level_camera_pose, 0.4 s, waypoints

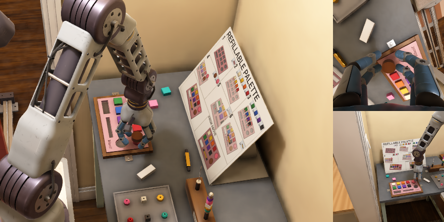R -10 1333 1086, -2 100 -6, -96 0 28, 29, tips 19 -23 147, 18 22 147, -18 25 147, -18 -25 147. Base. Camera 1401, 5 74 67, 100 -6 0
R497833522498600494404500528029t500500500i500500500m500500500r500500500 B500500500

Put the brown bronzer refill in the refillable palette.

R485837523496599488405500531030m500497499r500503499
